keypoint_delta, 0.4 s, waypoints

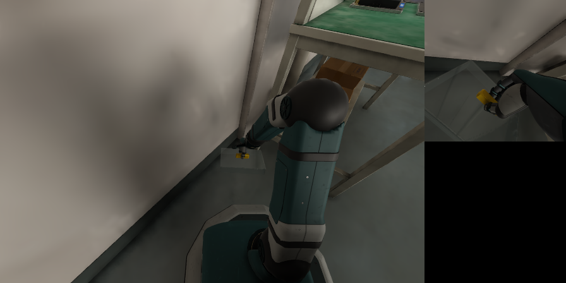R 164 698 492, 0 98 -20, 1 20 98, 10, tips 18 32 125, 24 57 126, 4 57 125. Base. Head 0 50. Camera 972, 0 77 64, 100 0 0

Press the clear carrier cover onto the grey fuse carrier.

R500415484500509542500500523t503528489i495478490m500494497 B500500500 E500500
